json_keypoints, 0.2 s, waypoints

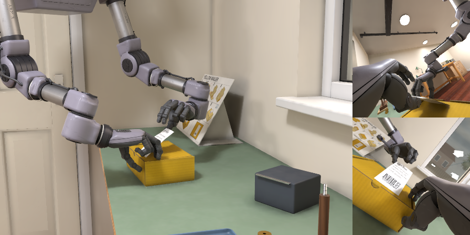R 467 -55 871, 28 44 -85, 45 73 52, 47, tips 15 16 124, 23 77 125, 5 78 125, -11 40 66, -27 38 59. L 429 67 951, 6 -81 -58, -27 54 -80, 42, tips 16 -18 124, 23 -75 126, 5 -75 125, -11 -40 66, -27 -38 60. Base. Camera 1240 -899 1180, -61 78 -16, 79 62 -1
{"right": {"points": [433.0, -107.1, 973.1, 452.1, -79.3, 853.2, 482.3, -30.6, 888.0], "thumb": [14.7, 15.7, 124.2], "index": [23.2, 77.3, 125.1], "middle": [5.0, 78.1, 125.2], "ring": [-11.3, 40.3, 65.8], "little": [-27.1, 37.6, 59.5]}, "left": {"points": [421.1, 164.7, 1019.7, 420.2, 83.7, 926.0, 437.1, 50.2, 975.1], "thumb": [15.6, -18.2, 124.4], "index": [23.0, -74.9, 125.7], "middle": [5.0, -75.1, 125.4], "ring": [-11.3, -40.1, 66.2], "little": [-27.1, -37.7, 59.8]}, "base": [0.0, 0.0, 0.000]}

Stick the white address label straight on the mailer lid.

{"right": {"points": [433.6, -105.5, 966.6, 450.4, -79.0, 846.2, 480.8, -30.7, 879.1], "thumb": [14.8, 15.7, 124.2], "index": [23.3, 77.0, 125.0], "middle": [5.0, 74.3, 127.1], "ring": [-11.4, 40.2, 65.6], "little": [-27.1, 37.7, 59.1]}, "left": {"points": [425.7, 173.4, 1006.2, 422.7, 89.7, 914.9, 440.9, 57.6, 964.8], "thumb": [15.4, -17.9, 124.4], "index": [22.7, -74.4, 125.7], "middle": [5.0, -74.7, 125.4], "ring": [-11.3, -40.1, 66.3], "little": [-27.0, -38.0, 60.0]}, "base": [0.1, -0.1, 0.000]}
